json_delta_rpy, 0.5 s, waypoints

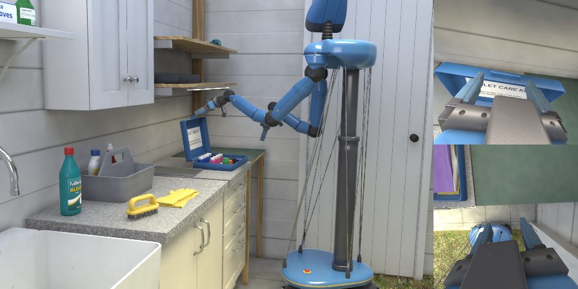R 439 -266 141, 29 4 -95, 13 -99 0, 60. L 792 48 325, 87 -6 -49, -6 -100 0, 92. Base. Camera -74 2887 538, 25 -96 -14, -97 -26 1

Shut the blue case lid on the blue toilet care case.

{"right": {"position": {"x": 0.1, "y": 0.1, "z": 0.3}}, "left": {"position": {"x": 37.5, "y": -2.4, "z": -15.8}}, "base": {"forward": -0.1, "left": 0.1, "turn_left": 0.0}}
